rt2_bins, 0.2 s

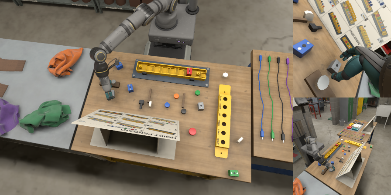R 641 -215 45, 0 0 -100, 96 26 0, 54, tips 13 6 104, 20 73 106, 5 73 105. Base. Camera 1036 112 1035, -37 -13 -92, -17 98 -7

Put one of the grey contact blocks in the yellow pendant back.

0 128 129 122 128 128 128 114 128 130 128 128 126 128 128 126 128 128 128 128
